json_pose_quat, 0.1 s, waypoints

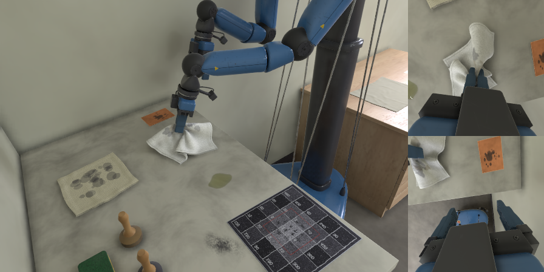R 446 -203 1047, 31 1 -95, 3 -100 0, 94. L 636 -36 957, 32 -14 -94, -41 -91 0, 8. Camera 949 704 1478, -39 -72 -58, -84 54 -10
{"right": {"position": [0.446, -0.203, 1.047], "rotation": [0.004, -0.988, -0.017, -0.156], "gripper": 0.094}, "left": {"position": [0.636, -0.036, 0.957], "rotation": [0.037, 0.962, -0.207, 0.173], "gripper": 0.008}}

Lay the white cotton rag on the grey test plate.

{"left": {"position": [0.634, 0.034, 1.010], "rotation": [0.026, 0.973, -0.151, 0.171], "gripper": 0.004}}
